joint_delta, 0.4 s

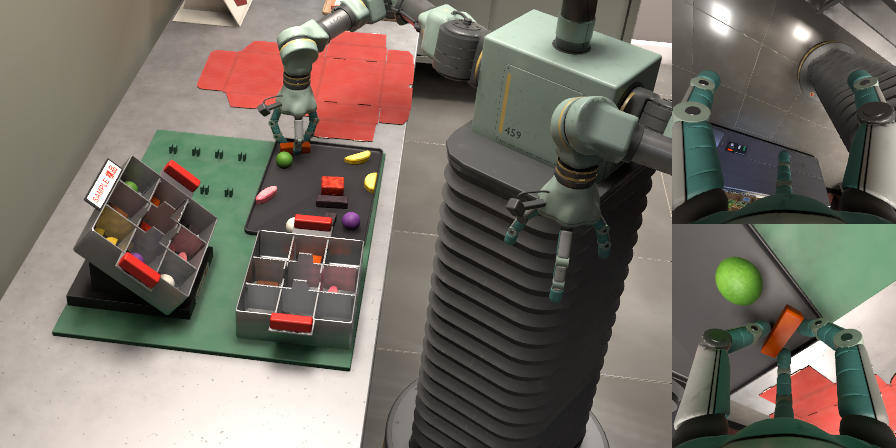R joints 99 127 -112 121 -131 96 -83, 124 -572 36, 1 0 -100, -63 -78 0, 36, tips 0 -26 147, 23 13 147, -22 13 146. L joints 116 48 -90 112 -111 126 -69, 418 233 311, 0 0 -100, 0 -100 0, 142, tips 0 82 147, 71 -41 147, -71 -41 147. Torso joints 403. Base. Camera 1588 746 1259, -63 -51 -59, -65 76 4

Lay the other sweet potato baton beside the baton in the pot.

R503500497501498501502494t500505500i496498500m503498500 B500500500
